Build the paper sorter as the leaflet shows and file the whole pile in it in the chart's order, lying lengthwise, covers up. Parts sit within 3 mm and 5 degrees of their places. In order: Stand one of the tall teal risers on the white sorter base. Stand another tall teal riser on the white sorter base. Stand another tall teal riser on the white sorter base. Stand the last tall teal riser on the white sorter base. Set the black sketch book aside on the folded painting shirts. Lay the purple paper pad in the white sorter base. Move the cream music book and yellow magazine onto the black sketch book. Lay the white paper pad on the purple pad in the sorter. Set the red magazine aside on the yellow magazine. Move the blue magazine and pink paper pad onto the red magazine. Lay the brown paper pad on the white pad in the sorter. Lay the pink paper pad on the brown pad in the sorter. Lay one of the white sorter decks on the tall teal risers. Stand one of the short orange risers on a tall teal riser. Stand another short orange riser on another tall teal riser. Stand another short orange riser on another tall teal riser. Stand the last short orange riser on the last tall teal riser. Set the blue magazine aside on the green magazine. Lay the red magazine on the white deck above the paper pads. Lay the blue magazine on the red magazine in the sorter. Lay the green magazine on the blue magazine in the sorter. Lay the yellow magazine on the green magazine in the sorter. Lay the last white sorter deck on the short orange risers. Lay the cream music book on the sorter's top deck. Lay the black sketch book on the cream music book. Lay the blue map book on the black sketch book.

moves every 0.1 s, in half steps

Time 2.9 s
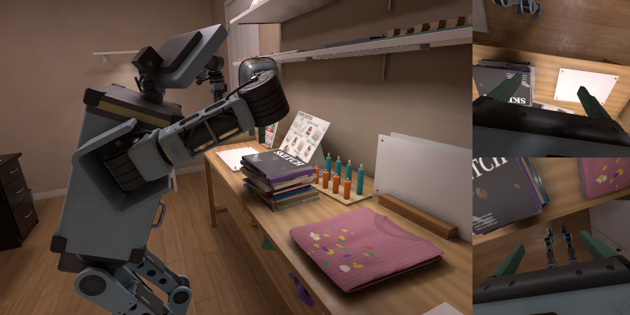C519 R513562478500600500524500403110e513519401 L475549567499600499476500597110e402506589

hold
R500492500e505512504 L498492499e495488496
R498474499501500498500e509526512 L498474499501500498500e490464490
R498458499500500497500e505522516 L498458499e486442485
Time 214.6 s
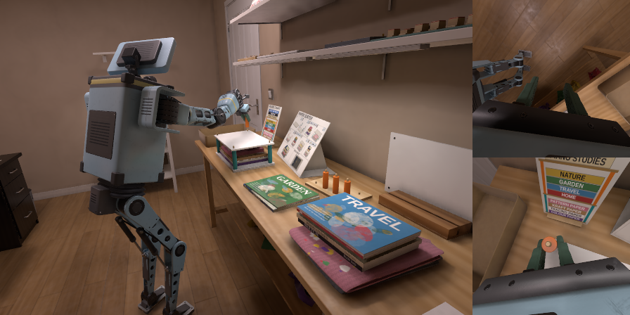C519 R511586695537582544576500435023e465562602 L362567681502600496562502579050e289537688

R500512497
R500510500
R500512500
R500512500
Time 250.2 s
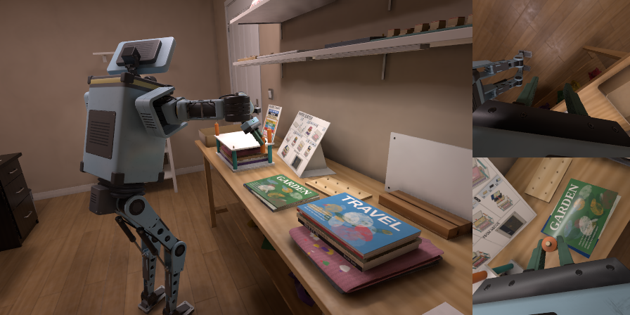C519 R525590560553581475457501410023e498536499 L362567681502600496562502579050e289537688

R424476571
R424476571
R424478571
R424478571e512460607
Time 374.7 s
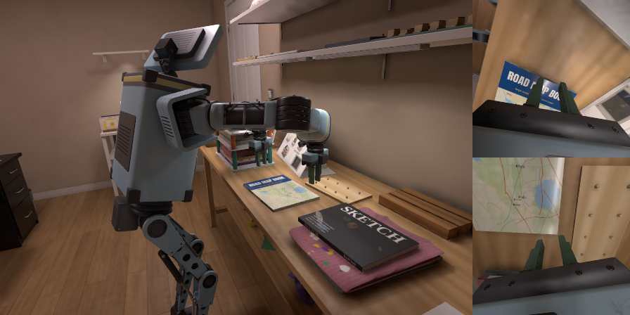C519 R571617499501600500577500563030e537536434 L522618561500600498578502562030e464554609

B499474486
B500471485
B500469484
B499467483
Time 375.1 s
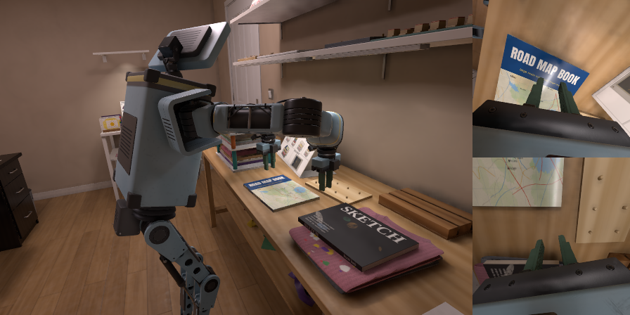C519 R577617481501600500580500560030e540536418 L531618545500600498581502558030e475554597

B499465482
B499463481
B499463481
B499462480
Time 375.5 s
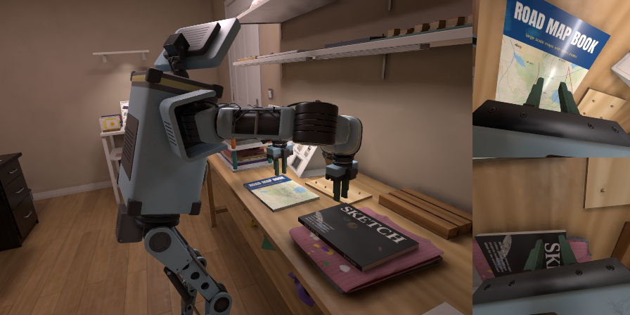C519 R583617459500600500584500555030e543536398 L541618525499600498584502554030e488554580

B499462480
B500462480
B500463481
B499463481
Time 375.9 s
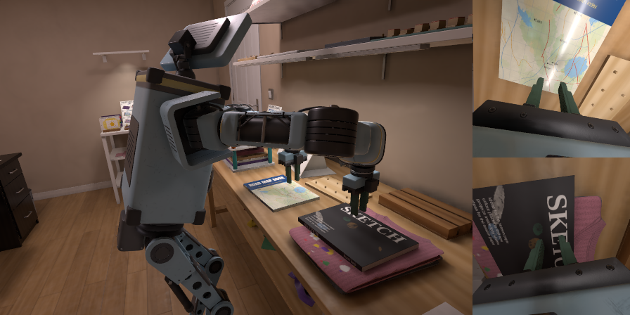C519 R588617435500600500587500550030e544536377 L550618504499600498587502548030e501554561

B499465482
B499466482
B499468483
B500471485
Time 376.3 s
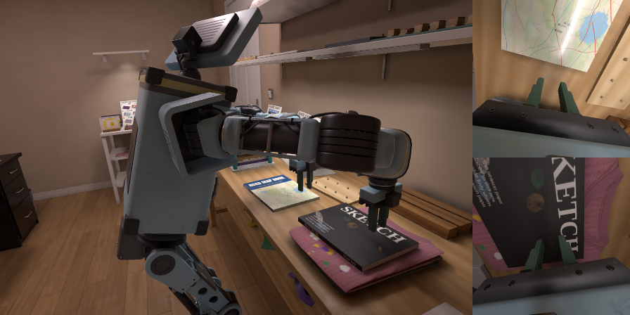C519 R591617415500600500589500546030e544536357 L557618486499600498590502544030e511554544

B500474487
B500476488
B499479489
B499483491
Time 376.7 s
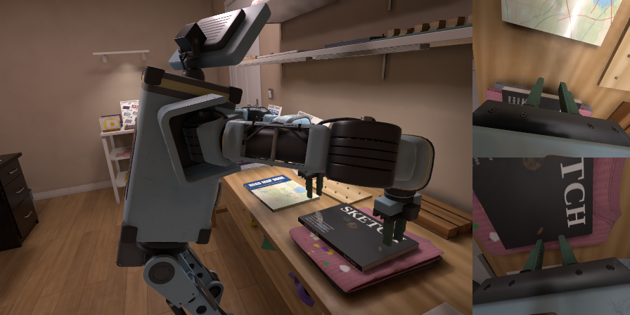C519 R594617397500600500591500542030e544536344 L562618469499600498592502540030e518554532

B500486493
B500490494
B500494496
hold
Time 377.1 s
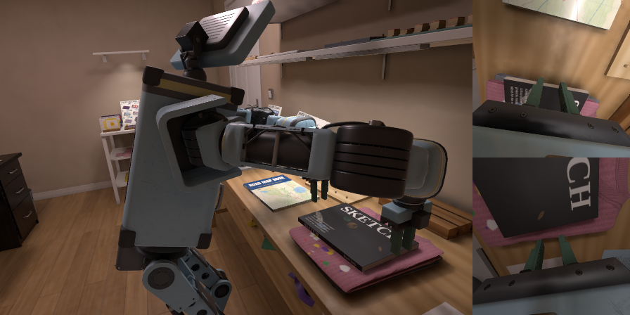C519 R594618390500600500592500540030e544536337 L564618463499600498592502538030e521554526

hold
hold
hold
hold
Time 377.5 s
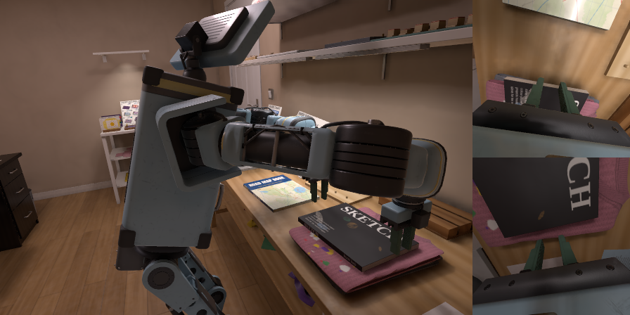C519 R594617390500600500592500540030e544536338 L564618463499600498592502538030e521554526

R500520497498500499540 L500520497502498501540
R498538499496500499500 L499538494504496501500
R497544500 L499546494
R500536503 L502538497
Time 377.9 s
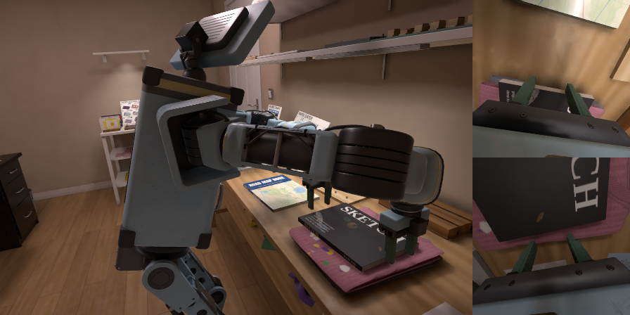C519 R594624390501600498592500540067e545538339 L564625462499600500592501540066e520558523

R498522503 L501522496
R498506506 L503508492
R494500511 L504500488
R492500517 L506500485
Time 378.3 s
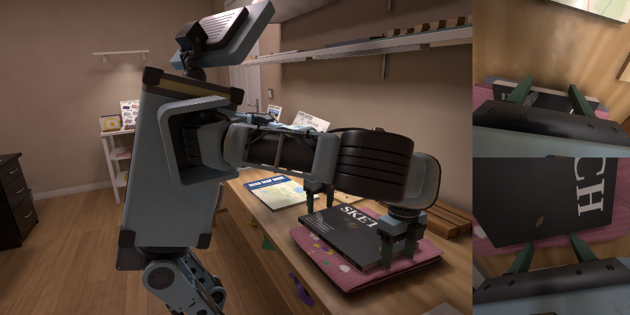C519 R593627392501600498592500540070e546539340 L564628461499600500592501540070e520559521

R494500515 L506500485
R494500515 L506500482
R494500518
hold
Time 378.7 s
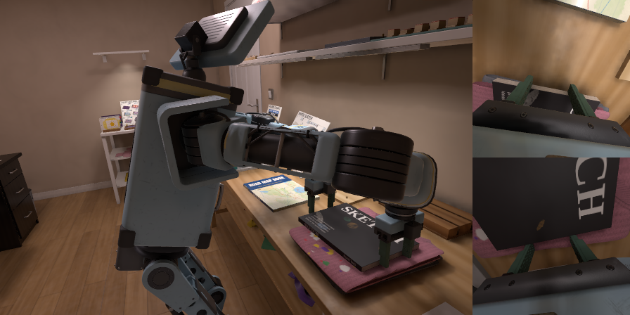C519 R593627392501600496592500539070e546539341 L565628460498600502591501540070e521559519

L504500481496500499500
hold
hold
R494486518 L504484481
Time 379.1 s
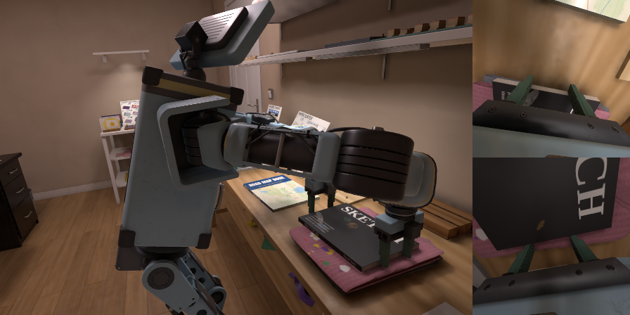C519 R593627392502600496592500539070e547539341 L565628460497600502591501540070e521559518

R493468520 L506466482494502498500
R494444525e498476499 L504444488
R489430532e497470498 L499430494
R485420536506502502500 L502420501494504498500
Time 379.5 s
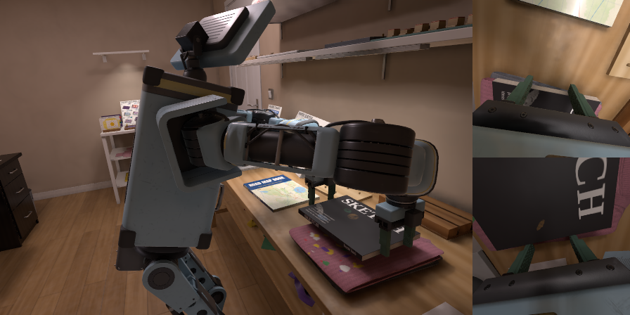C519 R593617393502600496592500539070e546535339 L565618461497600502592502540070e521555521

R480420537506506502500 L507416508494508498500e506452519
R476428535506510502500 L512426507494512498500
R476440532506512502500 L515438504494514498500
R478456529506510502500 L511456498496512499500
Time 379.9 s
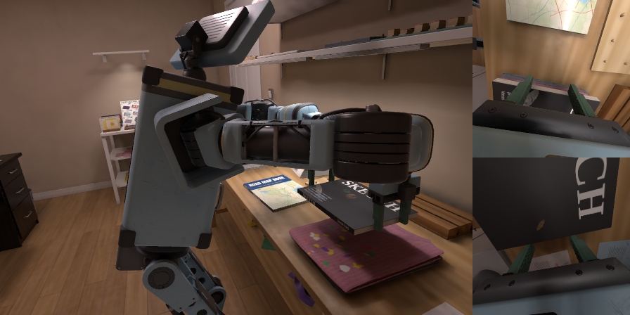C519 R589603397501600496595500531070e544530338 L567604467498600502595502533070e522546526

R484468525504506501500 L510468493494510498500
R487482520 L505480486494506498500
hold
R494494518
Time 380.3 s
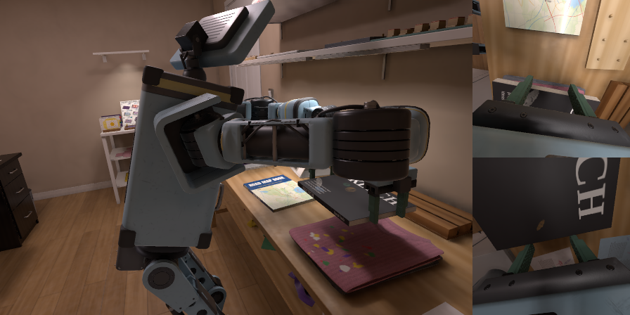C519 R588599398501600495596500528070e544529338 L568600469498600503596502529070e522544526

R496494519507498500500
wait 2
B500502501
B500506504
B500510507
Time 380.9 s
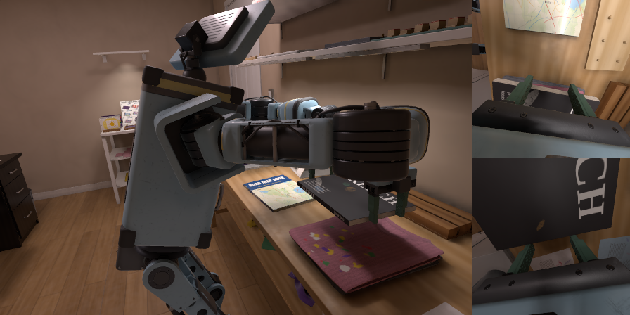C519 R588599399501600496596500528070e544529339 L568600470498600503596501529070e521544528

B501513509
B501517511
B501521513
B501524515
